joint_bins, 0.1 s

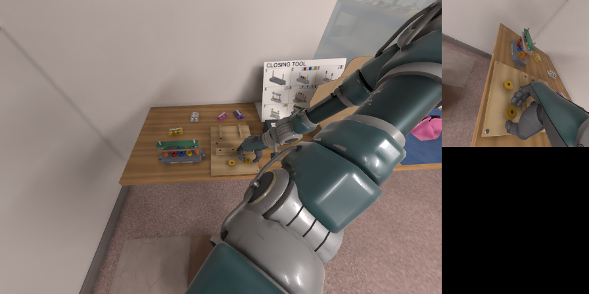R joints 26 127 -89 126 43 11 35, 210 -456 33, 0 0 -100, 97 26 0, 38, tips 15 20 124, 24 74 125, 6 73 125, -10 40 65, -21 39 59. Torso joints 628. Base. Head -54 50. Camera 79 -93 570, 39 -50 -77, -80 -59 -2

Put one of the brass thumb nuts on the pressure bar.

129 127 127 128 128 127 127 101 128 128 128 128 128 128 128 128 128 128 128 128 128 128 128 128 128 128 128 128 128
